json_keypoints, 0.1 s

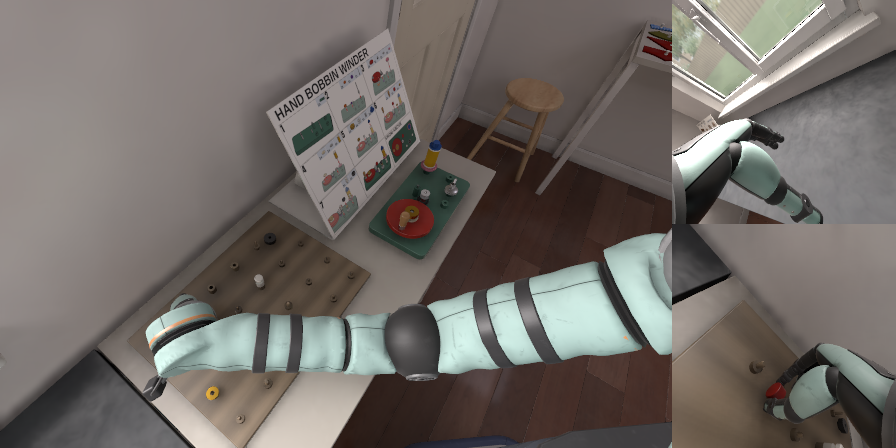R 602 -373 24, -14 -10 -99, 59 -81 0, 10, tips 13 23 105, 13 55 106, 6 36 62. L 538 159 318, 0 0 -100, -100 0 0, 81, tips 13 10 103, 18 -89 104, 3 -90 105. Base. Camera 402 -136 612, -7 -60 -79, -100 8 3
{"right": {"points": [618.7, -361.1, 142.7, 593.4, -361.3, 24.5, 610.9, -385.5, 24.5], "thumb": [12.9, 22.9, 104.8], "index": [12.8, 54.6, 106.2], "middle": [5.6, 36.3, 62.0]}, "left": {"points": [538.0, 158.8, 438.3, 487.3, 159.0, 318.5, 587.9, 159.1, 318.1], "thumb": [12.8, 10.3, 103.3], "index": [17.8, -89.0, 104.3], "middle": [3.4, -89.5, 105.3]}, "base": [0.0, 0.0, 0.000]}

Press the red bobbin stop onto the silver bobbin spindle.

{"right": {"points": [618.9, -361.1, 142.6, 596.3, -365.2, 24.3, 608.0, -381.4, 24.4], "thumb": [12.9, 28.9, 102.8], "index": [13.8, 45.6, 103.2], "middle": [5.6, 36.3, 60.0]}, "left": {"points": [538.1, 158.9, 438.2, 487.4, 159.1, 318.4, 588.0, 159.2, 318.1]}}
